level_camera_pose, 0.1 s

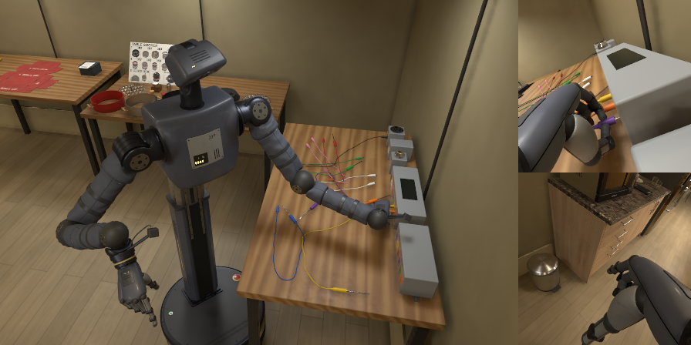R -295 948 664, 34 94 6, 16 0 -99, 72, tips 15 -12 123, 15 106 124, 6 44 74, -10 40 66, -22 39 59. L 520 1149 1213, 37 88 30, -13 37 -92, 1, tips 18 -35 106, 19 -56 108, 7 -45 63, -10 -43 56, -22 -42 51. Base. Camera 2032, -1 60 80, 100 1 0
R426737416534594506516500401072t500500500i500500500m500500500r500500500l500500500 L630787553537588530487537408001t500500500i500500500m500500500r500500500l500500500 B500500500

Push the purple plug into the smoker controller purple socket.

L631787553537588530487537408000t504476484i506522483m500500502r500500501l500500501
